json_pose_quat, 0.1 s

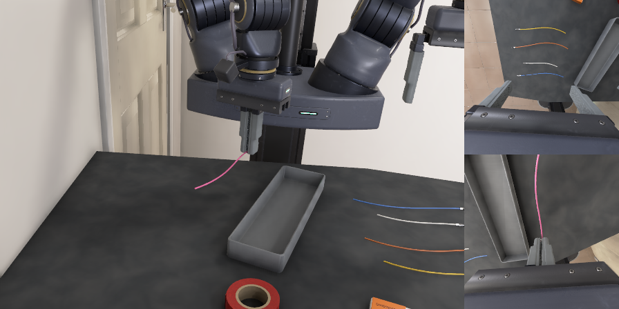R 447 -49 86, 0 0 -100, -34 -94 0, 2. L 486 237 210, 0 0 -100, 0 -100 0, 110. Camera 1120 -7 378, -90 -9 -42, -13 99 6
{"right": {"position": [0.447, -0.049, 0.086], "rotation": [0.001, -0.985, 0.173, 0.000], "gripper": 0.002}, "left": {"position": [0.486, 0.237, 0.210], "rotation": [0.001, 1.000, 0.000, -0.001], "gripper": 0.110}}

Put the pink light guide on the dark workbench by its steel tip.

{"right": {"position": [0.442, -0.085, 0.066], "rotation": [-0.001, -0.985, 0.173, 0.002], "gripper": 0.000}, "left": {"rotation": [0.000, 1.000, 0.000, 0.000]}}
